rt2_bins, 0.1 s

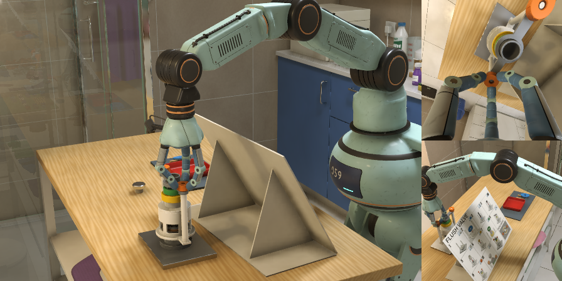R 641 184 186, 0 0 -100, -100 1 0, 21, tips 0 -20 146, 16 9 146, -15 8 146. Base. Camera 1096 1405 695, -37 -88 -30, -92 40 -2

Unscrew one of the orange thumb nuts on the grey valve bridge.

0 128 128 128 128 128 128 242 128 124 129 133 131 130 123 131 131 128 128 128
